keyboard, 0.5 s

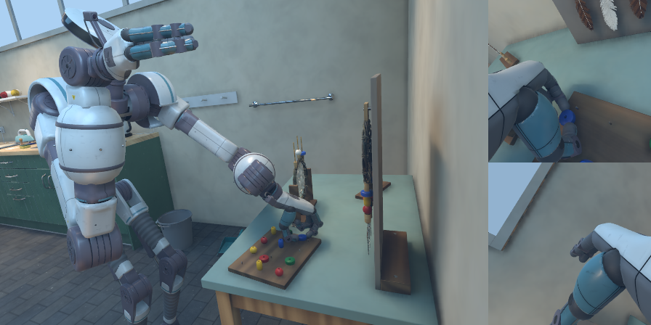R -98 -94 598, 99 -3 14, 15 9 -99, 119, tips 21 -14 152, 30 130 154, 6 130 155. L 118 488 840, 1 100 0, -96 0 -29, 11, tips 24 -35 134, 26 -79 135, 8 -54 93. Base. Camera 501, -3 25 97, 99 13 0

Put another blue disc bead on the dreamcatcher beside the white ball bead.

L> x11 thumb 0 -5 -1 index 0 5 -1 middle 0 0 -6
